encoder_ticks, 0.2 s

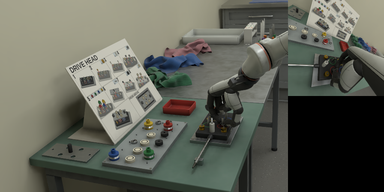R joints 48 -16 139 -4 22 -8, 376 -316 36, 2 -2 -100, 68 -74 3, 5, tips 24 47 155, 26 82 157, 9 64 89, -14 60 80, -31 60 73. Torso joints 357. Base. Camera 444 875 599, 15 -93 -35, -99 -12 -9
2595,1860,3625,2007,2300,1960,5,24,47,155,26,82,157,9,64,89,-14,60,80,-31,60,73,357,0,0,2048

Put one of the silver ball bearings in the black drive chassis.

2593,1858,3624,2001,2304,1965,7,24,45,155,26,84,157,9,64,89,-14,60,80,-31,60,73,357,0,0,2048
